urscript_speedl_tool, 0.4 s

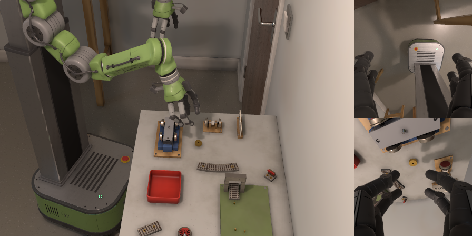R 45 1032 1138, 38 91 -15, 35 1 94, 42, tips 19 -29 147, 18 29 147, -18 29 147, -18 -29 147. L -43 988 1567, 0 100 0, -38 0 -93, 126, tips 18 74 147, 18 -74 147, -18 -74 147, -18 74 147. Base. Camera 1148, 0 67 74, 100 -1 0

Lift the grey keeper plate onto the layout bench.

speedl(in_tool([0.069, -0.019, -0.034, 0.70, -0.27, 1.32]), a=5) # right
rq_move(169) # right
set_thumb([0.000, 0.000, 0.000]) # right
set_index([0.000, 0.000, 0.000]) # right
set_middle([0.000, 0.000, 0.000]) # right
set_ring([0.000, 0.000, 0.000]) # right
speedl(in_tool([0.000, 0.000, 0.000, 0.00, 0.00, 0.00]), a=5) # left
rq_move(0) # left
set_thumb([0.000, 0.000, 0.000]) # left
set_index([0.000, 0.000, 0.000]) # left
set_middle([0.000, 0.000, 0.000]) # left
set_ring([0.000, 0.000, 0.000]) # left
set_base([0.000, 0.000, 0.000])
